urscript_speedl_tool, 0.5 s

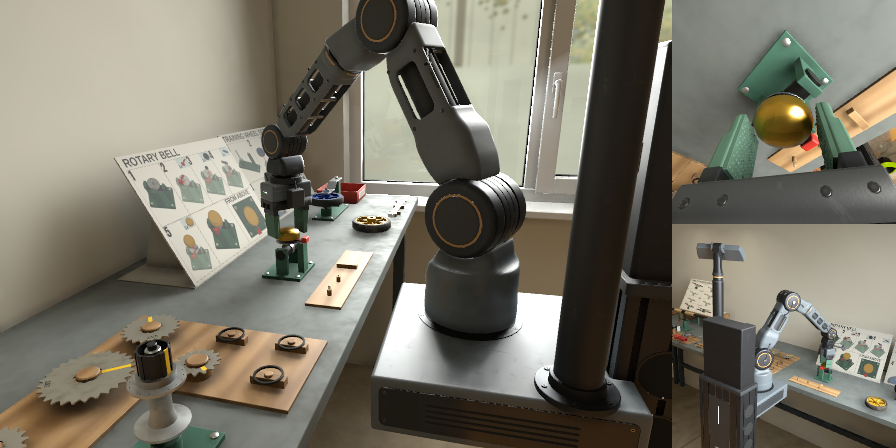R -109 285 938, -1 100 0, 79 1 61, 58. Base. Camera 1206, 0 28 96, 100 2 0

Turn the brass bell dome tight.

speedl(in_tool([0.001, 0.000, 0.001, 0.00, 0.00, 0.01]), a=5)
rq_move(129)
set_base([0.000, 0.000, 0.000])
